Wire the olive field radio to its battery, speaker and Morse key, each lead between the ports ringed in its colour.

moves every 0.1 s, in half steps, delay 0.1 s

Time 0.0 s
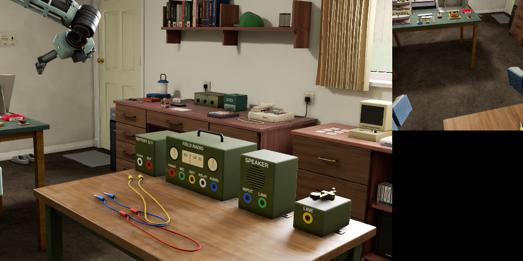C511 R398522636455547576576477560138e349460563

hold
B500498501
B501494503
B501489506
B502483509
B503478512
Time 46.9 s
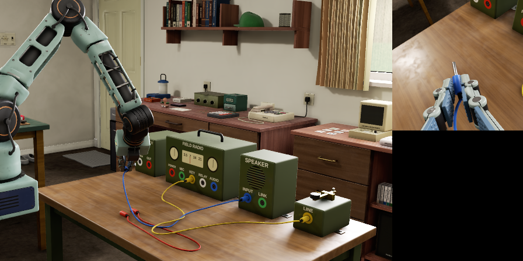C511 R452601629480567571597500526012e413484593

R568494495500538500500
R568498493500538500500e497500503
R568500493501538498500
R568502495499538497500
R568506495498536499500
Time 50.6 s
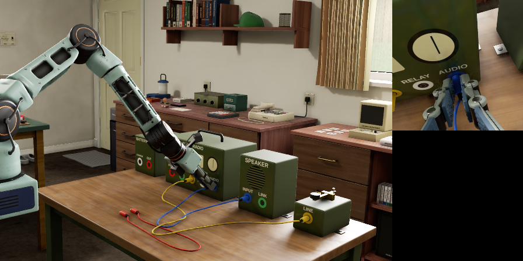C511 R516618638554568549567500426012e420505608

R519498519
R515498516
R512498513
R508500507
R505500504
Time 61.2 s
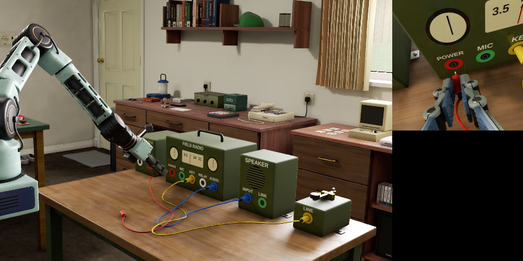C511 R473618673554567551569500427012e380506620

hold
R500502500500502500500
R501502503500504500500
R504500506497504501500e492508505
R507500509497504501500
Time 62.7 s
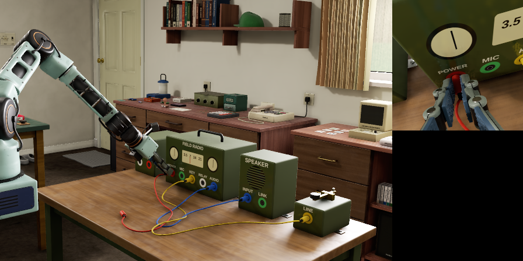C511 R478619678554569547566499425012e381510622

R514498516
R510498512
R506500506
R503500503e480520510
hold
hold
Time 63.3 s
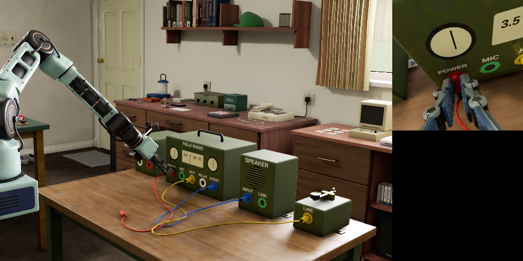C511 R478619678554569548566500425012e379511623

hold
R500500500
R499500497
R497500497
hold
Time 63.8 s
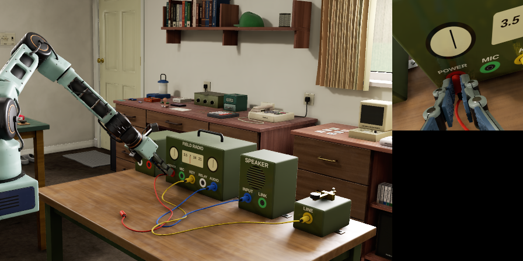C511 R478619678555568549566500425012e378512623

hold
R499500497500502500520
hold
R500500500
hold
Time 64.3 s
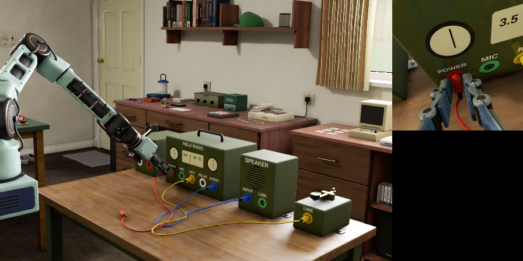C511 R478619678556568548566500425026e377512623

R500500500
hold
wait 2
R495496496
R490490492
R481480482500498500500
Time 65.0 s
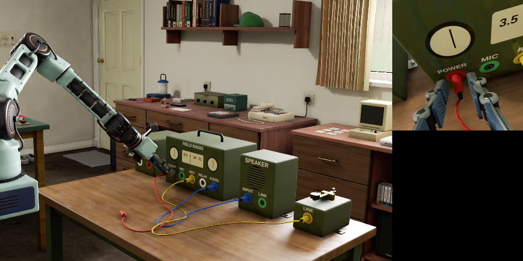C511 R477618677555568548566500425032e377512623

R472472473500496500500
R469470457500488500500
R469474444499478502500
R475484423499470502500
R478492407500464500500
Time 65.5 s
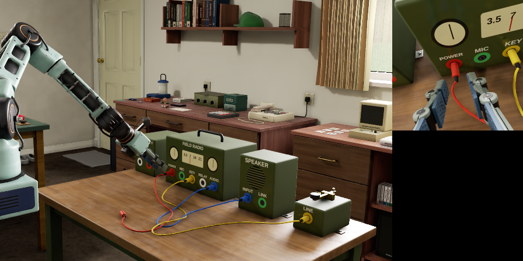C511 R470611668551568553572500431032e373503618

R480498395500462500500
R482500390499462502500e569496497
R482502390499462502500e581506499
R483502388499460502500e594514498
R482502390499460502500e605520493
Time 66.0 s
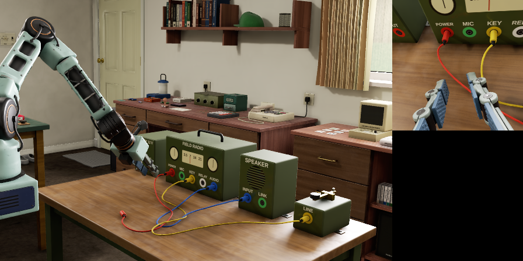C511 R465610641530568567591499459032e387501617

R480502389499462502500e609526486
R482502390501462503500e613532481
R483502388501462503500e616538474
R484508386499462502500e619528453
R484516390499462502500e617518436
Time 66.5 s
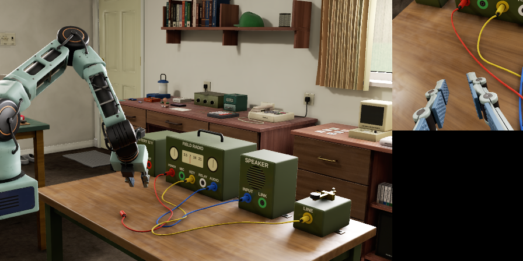C511 R461610611505568573600500494032e415508613

R485524399499460502500e608512424
R488530415500460500500e589522436
R491528437500464500500e564522451
R493524459497470501500e539510463
R495516479497478501500e520504480
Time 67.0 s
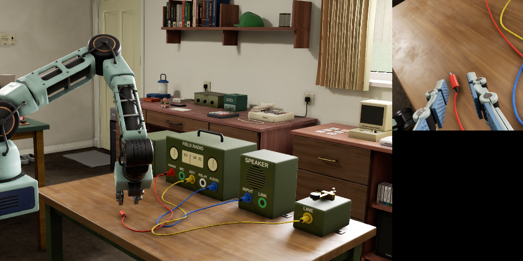C511 R457616587479567571596499528032e440512596

R498508493498488499500
hold
R500500500500498500500
hold
hold
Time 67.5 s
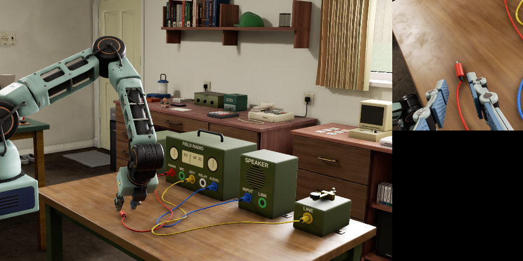C511 R457619584472568567592500539032e443513594

R499502508
R496504518
R488510532
R484520545
R486530544
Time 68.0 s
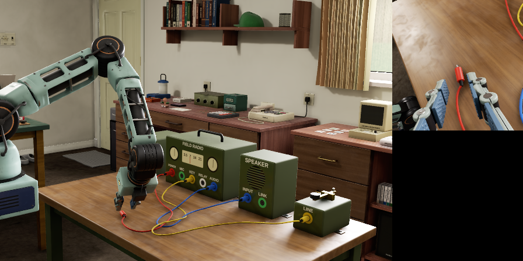C511 R456620588471568568592500539032e441513595

R491534531e492522523
R494530517
R497524508500500500490
R502514501
R501506498
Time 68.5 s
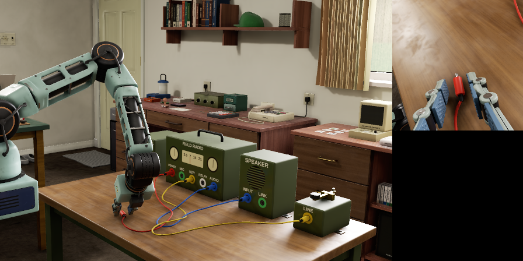C511 R453628595471568568592500539032e440517600

hold
R498502499498500499478
hold
R500502500
hold
